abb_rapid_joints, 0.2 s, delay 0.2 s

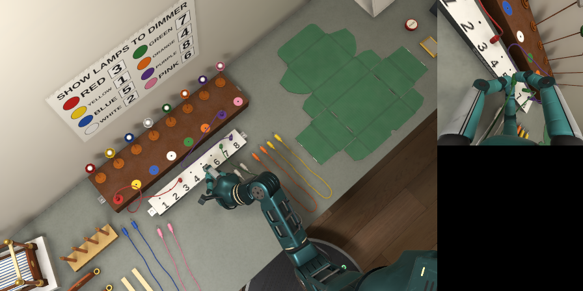R joints 35 6 105 38 -90 42, 516 -197 860, 70 -32 -64, -7 -92 38, 4, tips 0 -5 151, 16 9 152, -6 4 151. Torso joints 675. Base. Camera 352 89 2211, 13 -27 -96, -91 -41 0
MoveAbsJ [34.8,6.3,104.8,37.9,-90.4,41.9], vmax, fine, tool0;
g_MoveTo 4.2;
Set_thumb [0.0,-5.2,151.2];
Set_index [16.4,9.5,152.1];
Set_middle [-6.1,3.5,151.2];
Set_torso [674.9];
Set_base [0.0,0.0,0.0];

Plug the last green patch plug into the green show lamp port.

MoveAbsJ [32.8,10.3,108.0,36.3,-93.9,55.8], vmax, fine, tool0;
g_MoveTo 19.2;
Set_thumb [0.0,16.5,136.6];
Set_index [-11.9,-7.7,131.8];
Set_middle [20.6,-12.1,128.6];
